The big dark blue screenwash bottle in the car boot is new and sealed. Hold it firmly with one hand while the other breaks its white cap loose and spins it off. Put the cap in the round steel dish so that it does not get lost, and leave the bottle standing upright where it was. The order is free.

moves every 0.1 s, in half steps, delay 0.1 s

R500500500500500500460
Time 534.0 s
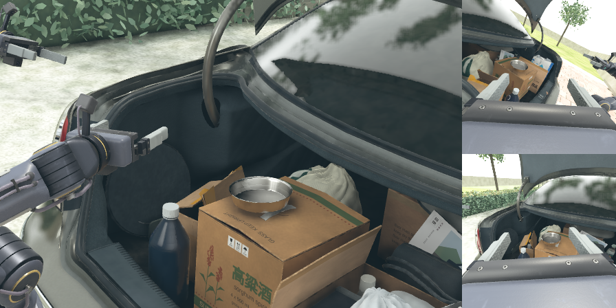C525 R469635563540507591591489461110e386652463 L403646687589507456460467414110e329616643

R501504506496500499460 L505510493502498501500
R502512518487500498460 L512526486503496502500
R504520529475502497460 L521544476506492502500
R505530542468502497473 L529562472506490502500
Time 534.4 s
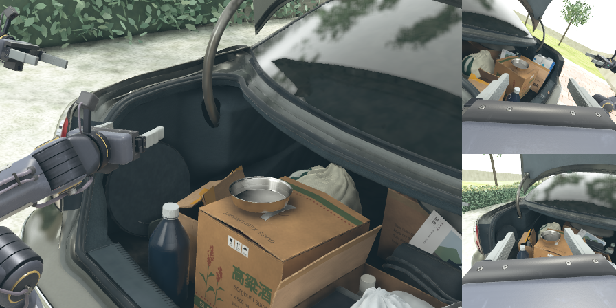C525 R469638567541518590591483462071e386647467 L407653684591509460464469412110e330615641

R505534549463500497500 L533572467508488503500
R505536552462498496500 L534572465509488504500
R505538552461498497500 L537574465509488504500
R504538554462496498500 L535572466509488504500
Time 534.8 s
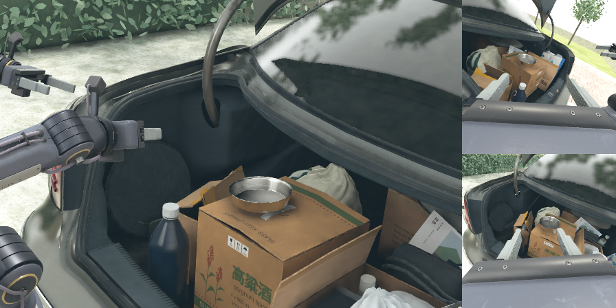C525 R470644577541538583591472468066e388633478 L413667678594513467471473408110e331614639

R504540561464492499500 L535574466509488504500
R505542564466488501500 L536572469508488506500
R504546568466484503500 L537572472508488506500
R503550573465482505500 L538572470509488504500
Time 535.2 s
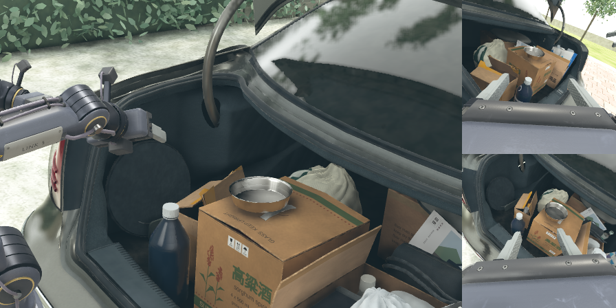C525 R471655593533562572593466487066e399620490 L422684671596518478481479404110e330616643

R504552578468482507500 L539572471509488504500e485528550
R503556584472478510500 L540574470508488506500e484538562
R502560589475478512500 L540572474510488507500
R502560589478478514500 L541570475511488505500
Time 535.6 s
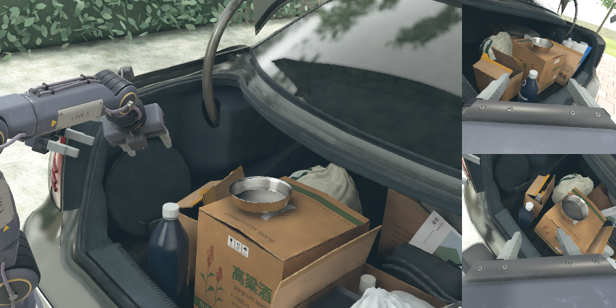C525 R472666608519576562596471505066e422612504 L430698666597521486489485402110e328624656

R503560587481480514500 L541572475509488504500
R504564590483482515500 L543574476508488506500
R503564587484486513500 L544570479510490507500
R505566584484488509500 L545570480510490507500
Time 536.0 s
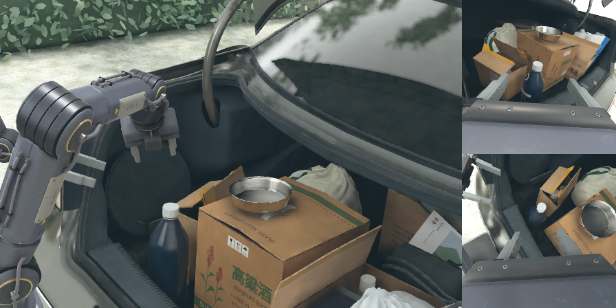C525 R473679627503585552596483521066e449615523 L439713661597525495498490400110e333638675

R508568581483492503500 L546570483510488507500
R509572579481494499500 L547570484510488507500
R511576576481498496500 L551570489511488505500
R512580571480500491500 L553570493509490504500e597570535
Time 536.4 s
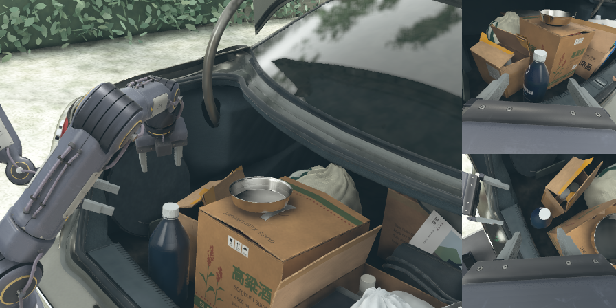C525 R475694644500592540595488528066e462623546 L449728658595529505506497400110e354651686

R512578560479500488500 L549562495507492505500e581566524
R511570544480502486500 L542550495
R511560530485502487500 L535538495
R509546516488502489500 L527528499
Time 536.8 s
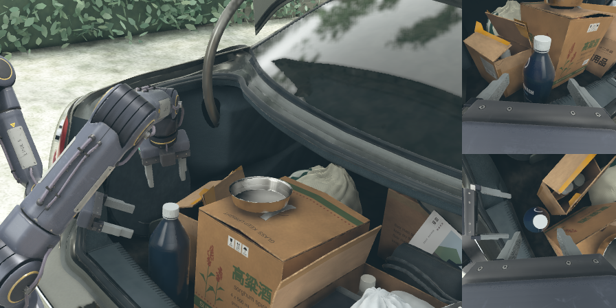C525 R478711656510596525594483529066e463630565 L460741657595531509509500400110e368663689

R507526505493502493500 L516516501
R502510501
hold
R499498497500500500500 L499498497
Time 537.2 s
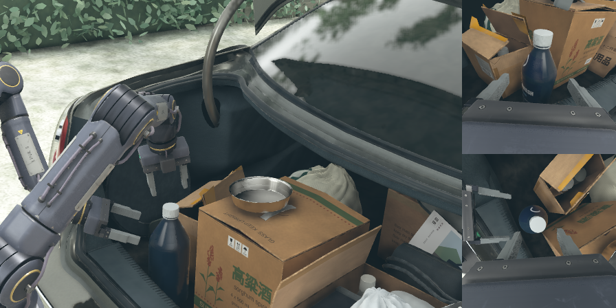C525 R479714656512597523594481529066e462632569 L461742657595531509509500400110e370665690

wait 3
R497498498
R498496496 L499496497
R498496496
hold
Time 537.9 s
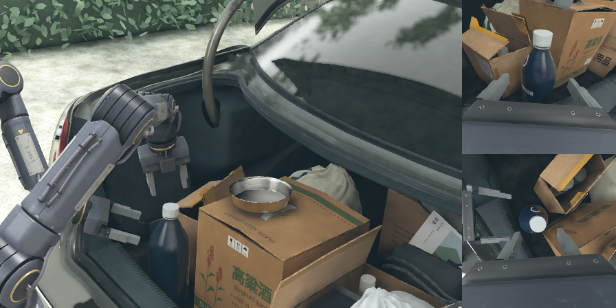C525 R479713656512597523594481529066e462631568 L461742657595531509509500400110e370665690

hold
R500500500499500502490 L501500498
R502508504493500503500 L514506500
R504518508488500506500 L530514502
R505528513482500509500 L545522505
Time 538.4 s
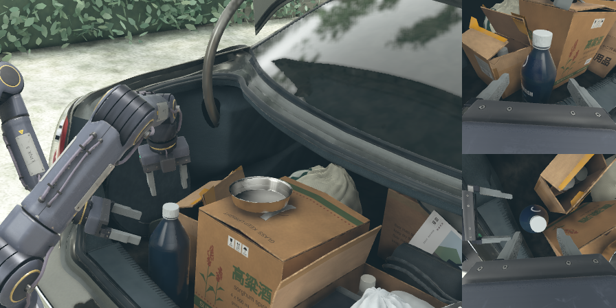C525 R479715657510597520594484529056e463634572 L463743657595531509509500400110e373667689

R505536513478500511500 L555526504
R502542508478500511500 L563526504e541536497
R501544498480500511500 L563520504
R498542496485500507500 L554516503
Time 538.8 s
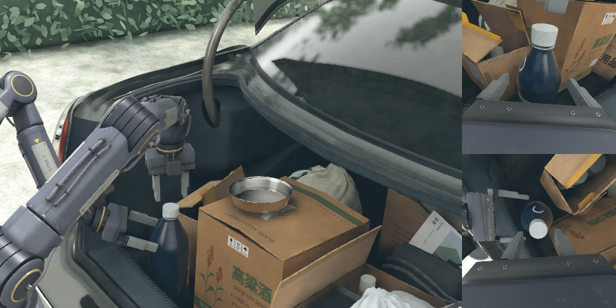C525 R480722659502600505595496531056e464645583 L475748659595531509509500400110e381674689

R499538497 L543512501
R499526497 L529508500
R499518497 L519504501
R499508497 L508502498
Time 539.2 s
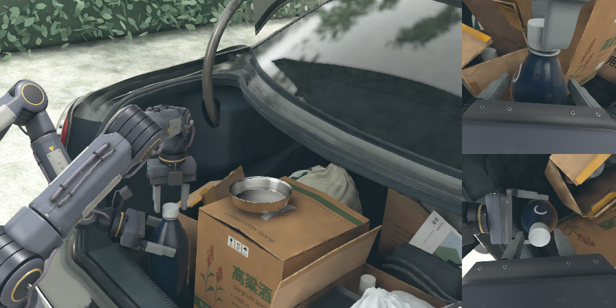C525 R480730659500600500595500531056e465648585 L484751659595531509509500400110e386676687

hold
hold
R500498500500500500471 L498498499500502500481
hold
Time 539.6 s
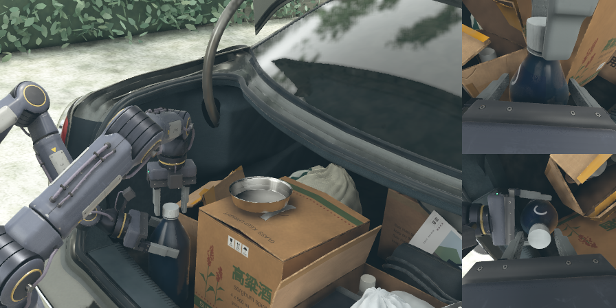C525 R480731659500600500595500531056e465648585 L485751659595531509509500400110e386676687

hold
hold
hold
hold
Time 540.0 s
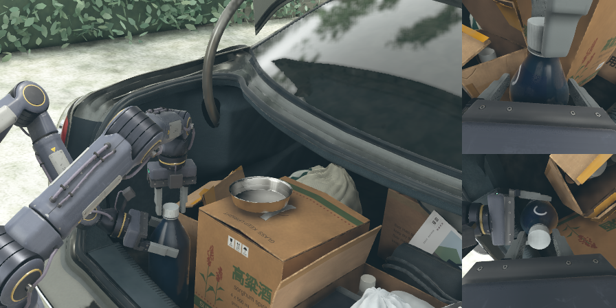C525 R480731659500600500595500531039e465648586 L485751659595531508508500400099e386676687

hold
hold
R499498497500486500500
R499498497500470500500 L500498500500498500490
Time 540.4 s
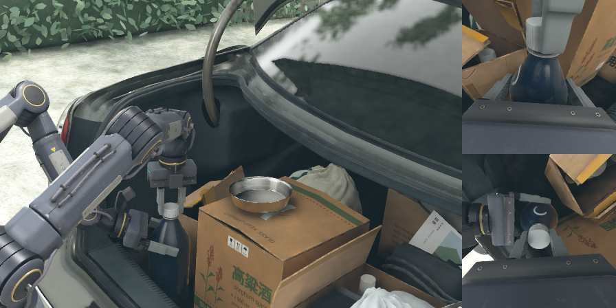C525 R480731659500600500595500531038e465649586 L485751659595531508509500400097e386676687

R499498497500448500500
R498498496500428500500
R498496496500408500500e519516494
R498496496499394502500
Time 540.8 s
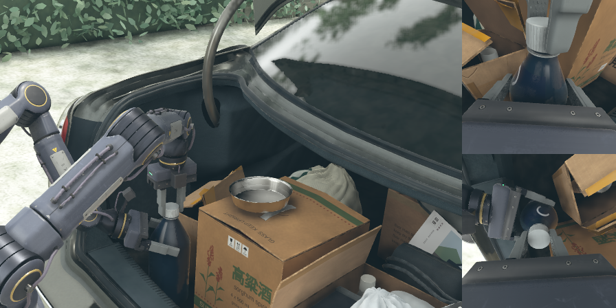C525 R480731659500600500576500565038e467650584 L485751659594531511511500401096e387676687

R499496497499390502500
R498496499500390500500 L498498499500502500490
R499496497500392500500 L498498499500502500490
R499496497500388500500e518520495
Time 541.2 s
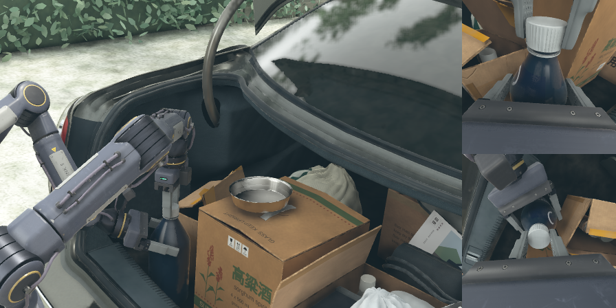C525 R480730659500600500508500600038e470652583 L485751659595531509509500400096e386676687

R499496497500388500500
R499496497500390500500
R498496499500392500500
R498496499500392500500
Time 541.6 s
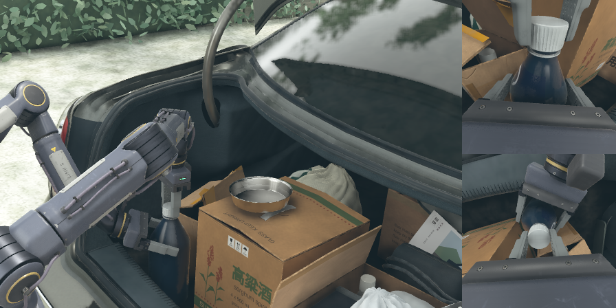C525 R480730659500600500434500575038e473656582 L485751659595531509509500400096e386676687

R498496499500390500500e513520499
R498496499500392500500
R499496497500390500500
R498496499500390500500
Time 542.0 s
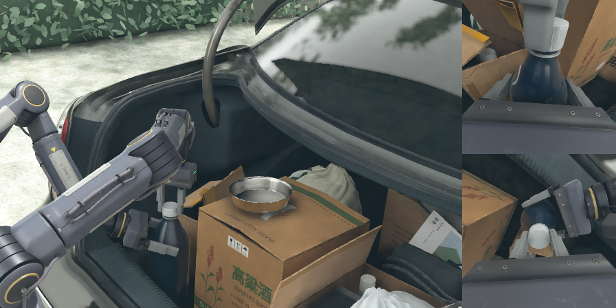C525 R480730659500600500400500496038e475659581 L485751659595531509509500400096e386676687

R498496499500390500500e510520500
R498496499500390500500
R499496497500390500500
R498496499500390500500
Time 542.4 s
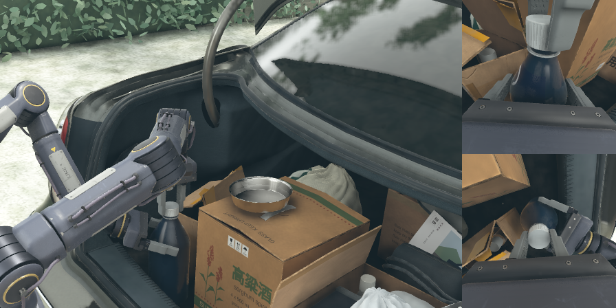C525 R480730659500600500426500433038e477662581 L485751659595531509509500400096e386676687

R498496499500392500500e508518498
R498496499500392500500
R499496497500392500500
R497496498502392501500
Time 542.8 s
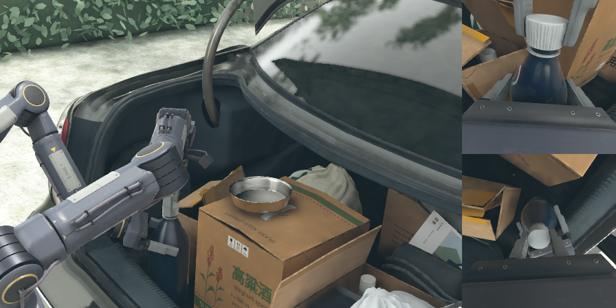C525 R480730659500600500496500400038e478664581 L485751659595531509509500400096e386676687

R497496498500404500500e506514499
R497496498500422500500
R499496497500442500500
R499494497500458500500
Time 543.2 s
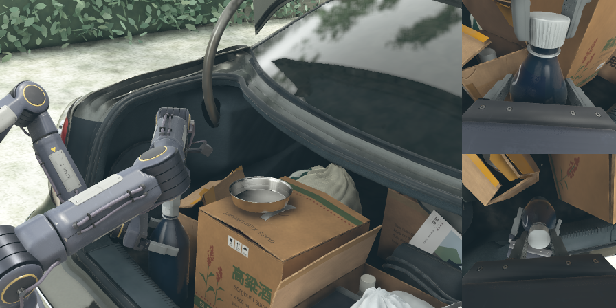C525 R480729659500600500556500417038e479666581 L484751659595531509509500400096e386676687

R498494499500478500500
hold
hold
hold
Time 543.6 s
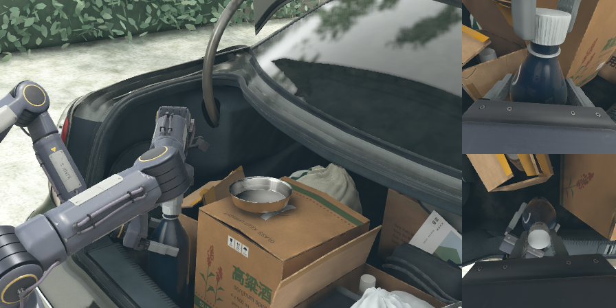C525 R480729659500600500567500426038e479666581 L485751659595531509509500400096e386676687

R499484497
R499466497 L500498500500500500514
R501444498503500499500
R505432496505500496500
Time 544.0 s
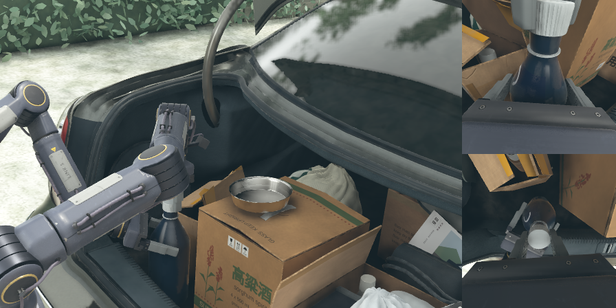C525 R480724659500600500567500426038e478663580 L485751659595531508509500400096e386676687

R518420495510500490500e496466481
R528416490512498486500
R542418485515498486500
R552424480515498486500
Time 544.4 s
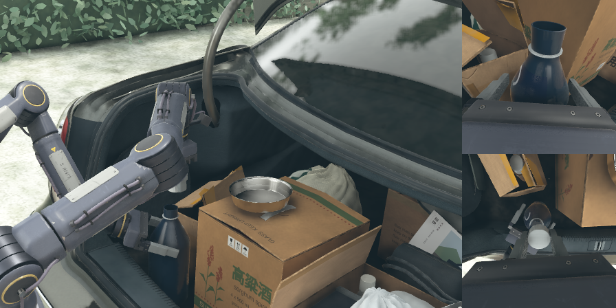C525 R484708658507599507568500427038e478654574 L485751660595531509509500400110e386676687

R565436477515498486500
R574444473516498484500 L495498497
R578454471516500484500 L476492496
R582462469516500484500e519492452 L453482494
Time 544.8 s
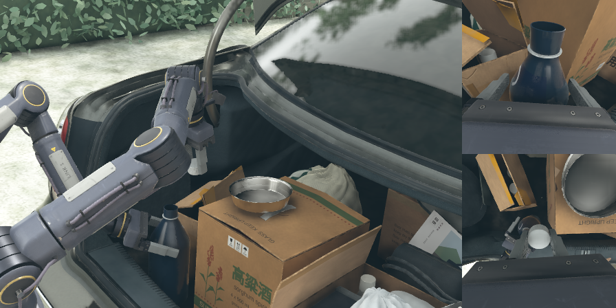C525 R498695653518597518569501428038e480648564 L484751659595531508509500400110e385675687

R586472467514498483500e521500452 L427468493
R583484468513498485500 L409456491
R575494472512498486500 L400448490
R570504473511500488500 L400444490e418444502
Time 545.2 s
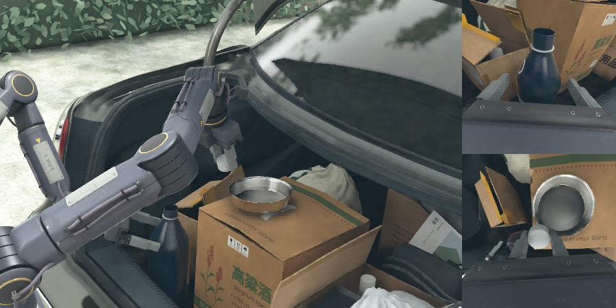C525 R516691647528592528570501428038e484648553 L468744658595531509509500400110e373665689

R551510479507500493500 L424452494
R535512485 L447462495
R516508491501500498500 L472478495
R505502496
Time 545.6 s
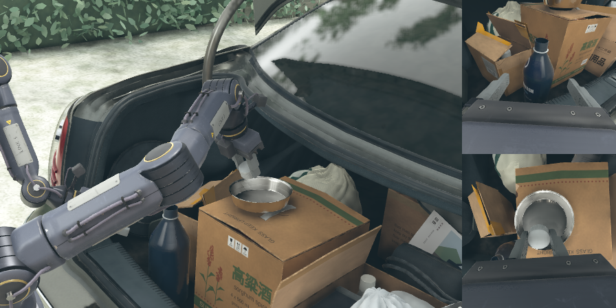C525 R526693643532589532570501429038e486650549 L453735656595531509509500400110e362657688

hold
hold
hold
hold
R508510506
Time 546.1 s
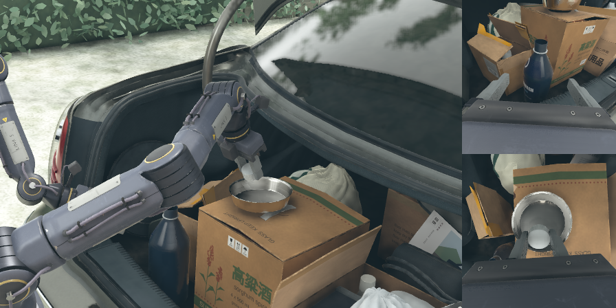C525 R527693643532589532570500429038e486650549 L453735656595531509509500400110e362657688

R521524512
R526540515
R521548512
R514548507
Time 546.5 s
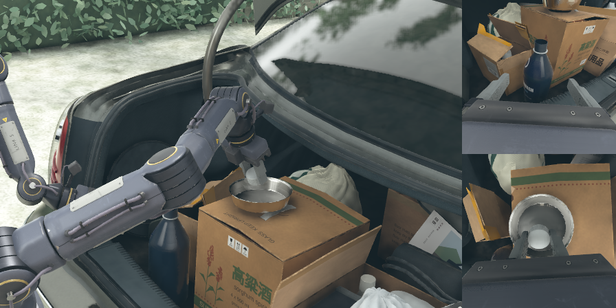C525 R531699646532589532570500429038e488655553 L453735656595531509509500400110e362657688

R506538502
R500528500e510520500
R498518499
hold
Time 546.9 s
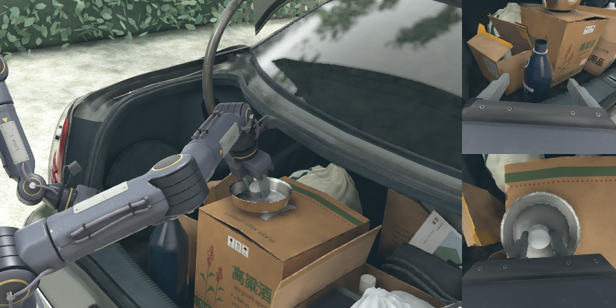C525 R532707647532589532570500429038e490658553 L453735656595531508509500400110e362657688

hold
hold
R499498497500500500518
hold
hold
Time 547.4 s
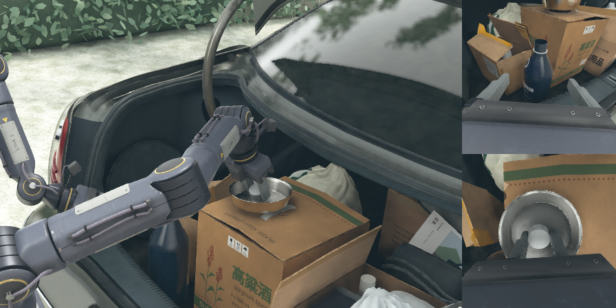C525 R532708647532589532570500429039e490658553 L453735656595531509509500400110e362657688

hold
hold
hold
R497496498
R493480493
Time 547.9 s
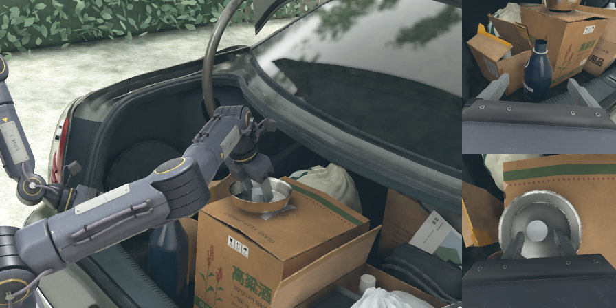C525 R532708647532589532570500429056e490658553 L453735656595531509509500400110e362657688

R484460484500500500514
R474436475
R467420467
R461414461
